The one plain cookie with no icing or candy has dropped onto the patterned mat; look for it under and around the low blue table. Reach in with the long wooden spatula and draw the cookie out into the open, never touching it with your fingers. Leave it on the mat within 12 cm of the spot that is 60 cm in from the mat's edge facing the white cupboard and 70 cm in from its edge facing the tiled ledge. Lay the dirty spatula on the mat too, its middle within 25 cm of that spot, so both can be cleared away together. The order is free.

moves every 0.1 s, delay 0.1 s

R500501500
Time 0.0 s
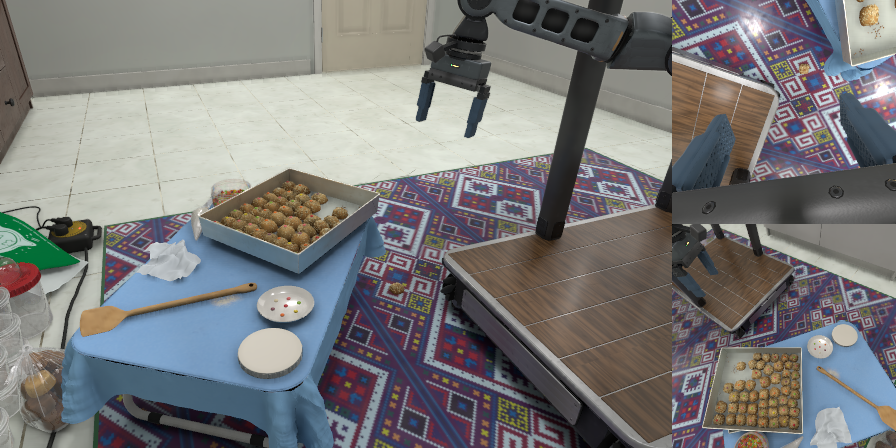C530 R554582478485599498421490561094e649540457

R500503500
R500509500e500509500
R501517500e500518500
R501523500e500522500
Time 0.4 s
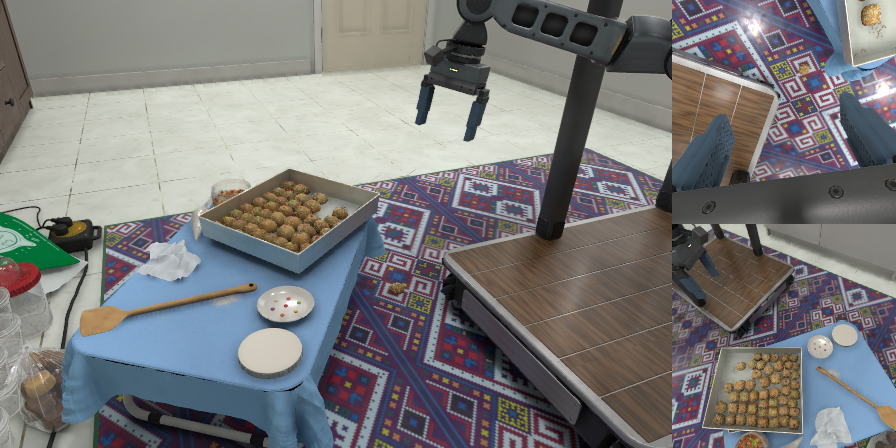C530 R554585478485599498421490561094e649541457

R500527500e501521499
R500524500e500520500
R501521500e500520500
R501520500e500520500
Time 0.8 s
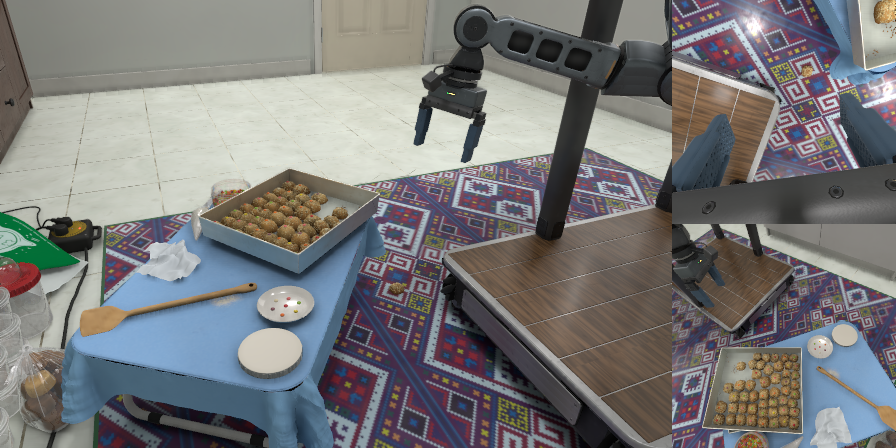C530 R554595478485599498421490561094e649550457

R500521500e500520500
R500520500e499520500
R500515500e499520501
Re499514501
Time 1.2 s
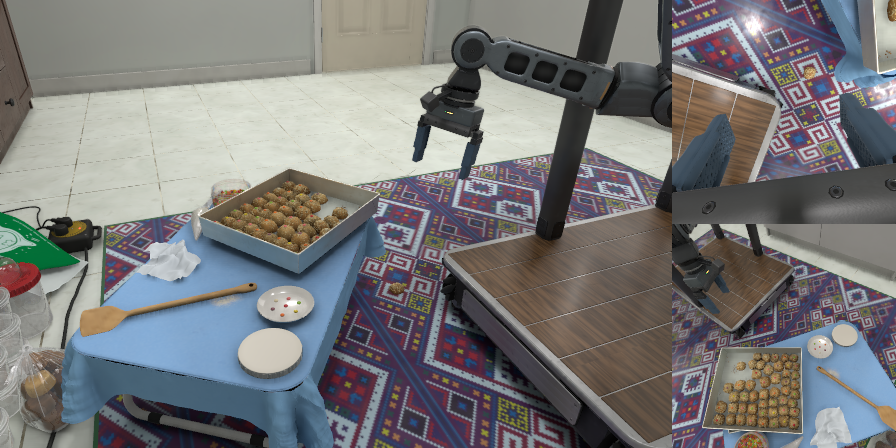C530 R554604478485599498421490561094e649559456

hold
hold
hold
hold
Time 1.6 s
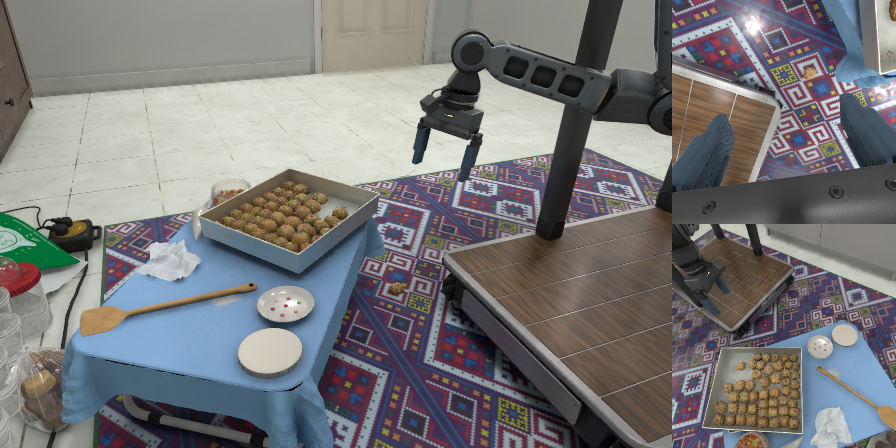C530 R554604478485599498421490561094e649563457

R497502499501498501500
R493503497502495501500
R486504494503490502500
R479505491505486503500
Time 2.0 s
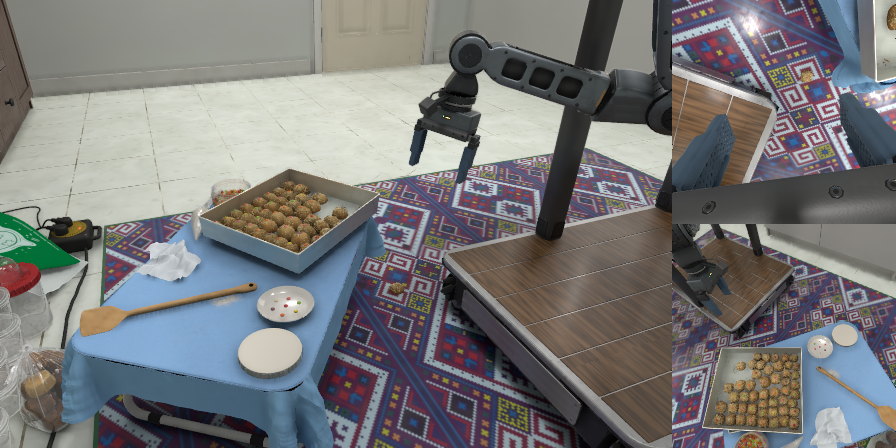C530 R552605477484599499418488556094e648563457

R471506487507481505500
R466506485508476505496e482503515
R462506484509474505500e478504516
R460506483509473505493e475506512
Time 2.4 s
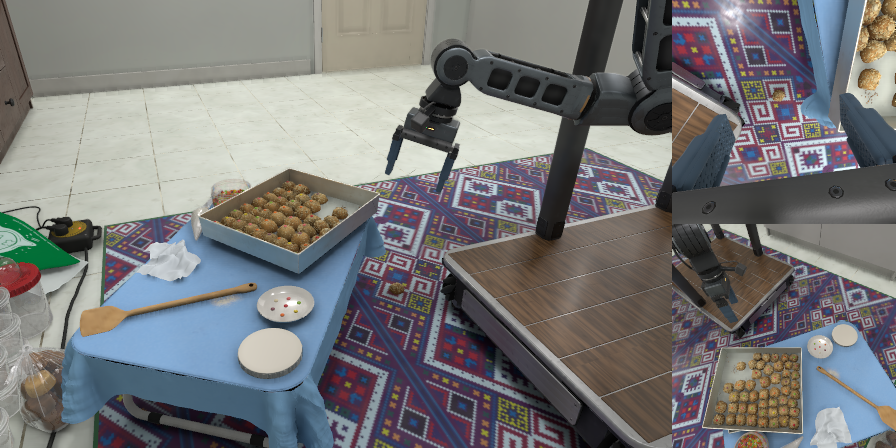C530 R538607471478597503406478526094e642564462

R460506482508473505500e472507508
R460506481507473504491e470507505
R460505481507472503500
R460505481507472503496
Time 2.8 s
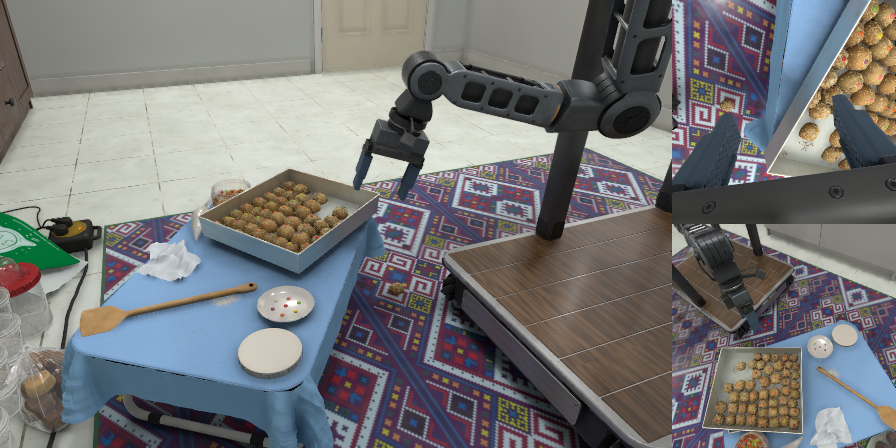C530 R520610463470595504406471483083e629567466

R460505481507472502500
R460505481507472502494e463509489
R460505481507472502500e464508486
R462506482508473502493e466507480
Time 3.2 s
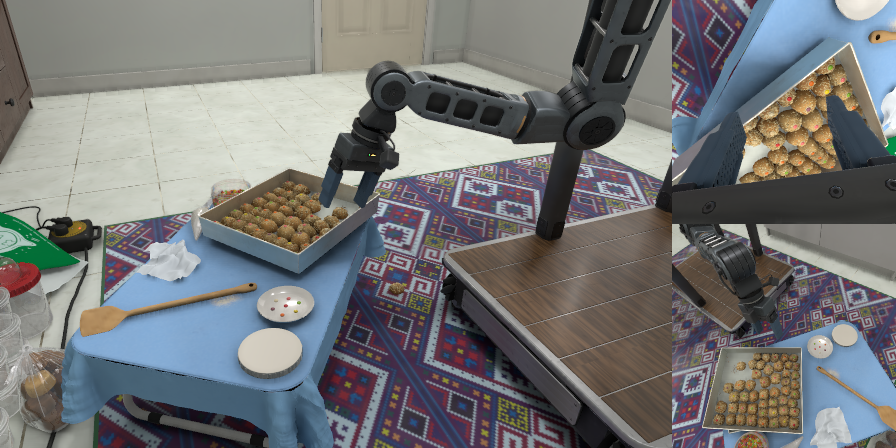C530 R503612454467594500423473442073e613571462

R468506484507478502500e472506478
R475504488505484502500e479505477
R478503491504486502500e482505468
R481504491504486502494e483503471
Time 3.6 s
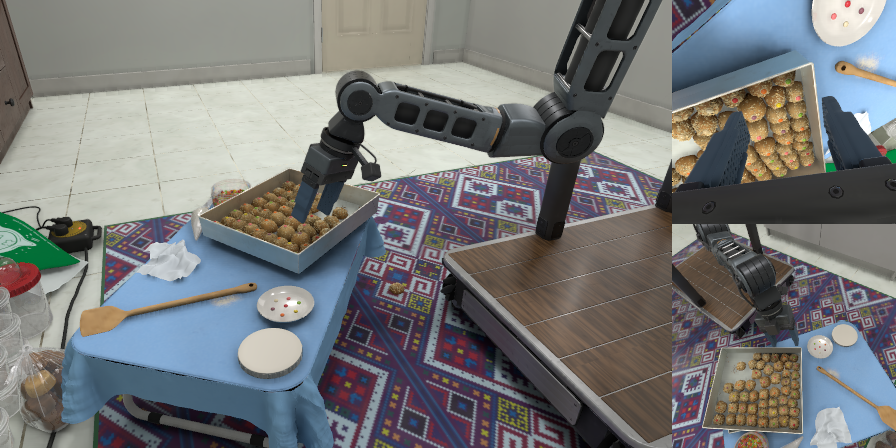C530 R490614447465594498446478419066e600574453

R483505491504487502500e486499497
R484504493504488502500e486495525
R483503494503489502500
R483503493503489501500
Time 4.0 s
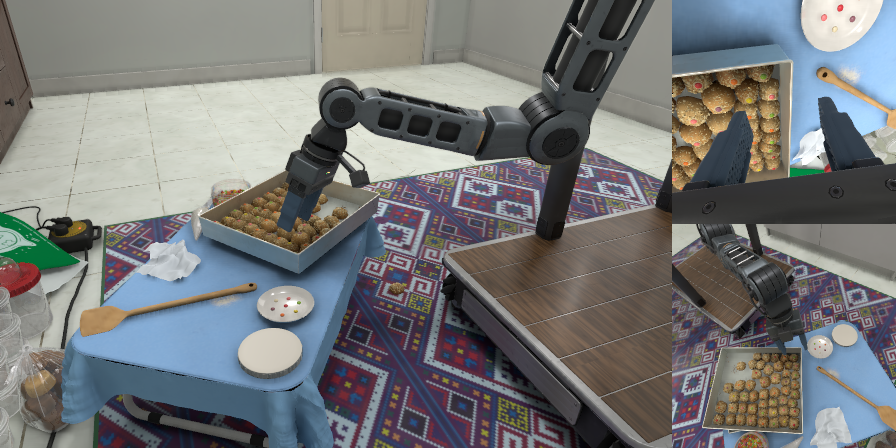C530 R482616444464593496463482409060e594574451

R480504490504485502493
R472506486505479503500
R465509483506474503494
R463512482506472504500
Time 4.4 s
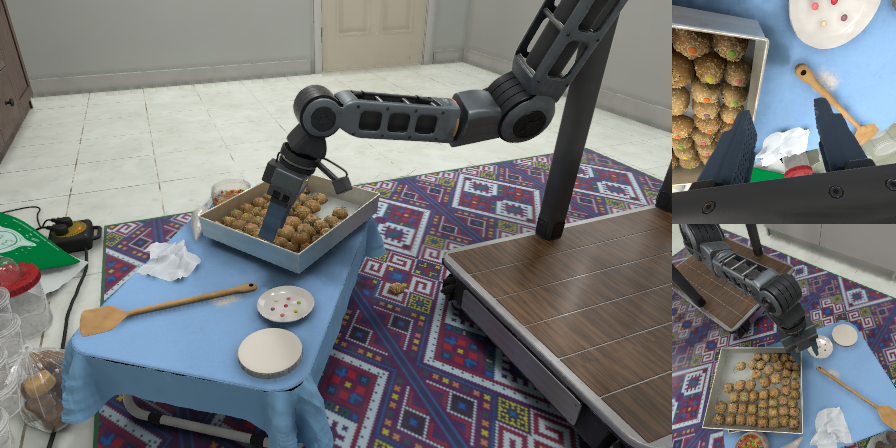C530 R472619438463593493490488401048e583569464

R464518482506474504495
R467527483505477503500
R473531487504482503500
R481531491503489503500
